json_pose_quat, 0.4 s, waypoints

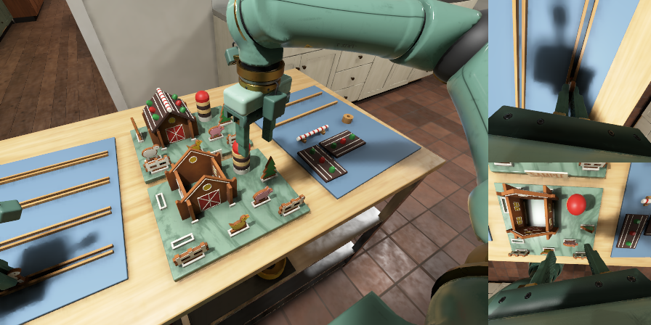R 447 -214 179, 1 1 -100, 26 -96 -1, 55. L 474 263 44, 0 0 -100, -100 6 0, 6. Base. Head -28 46. Camera 168 -38 461, 61 -33 -72, -48 -88 0
{"right": {"position": [0.447, -0.214, 0.179], "rotation": [0.003, -0.991, -0.134, -0.003], "gripper": 0.055}, "left": {"position": [0.474, 0.263, 0.044], "rotation": [0.001, 0.685, -0.728, 0.000], "gripper": 0.006}, "base": [0.000, 0.000, 0.000], "head": [-0.495, 0.799]}

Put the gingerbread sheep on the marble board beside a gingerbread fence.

{"left": {"position": [0.473, 0.257, 0.069]}, "head": [-0.496, 0.799]}
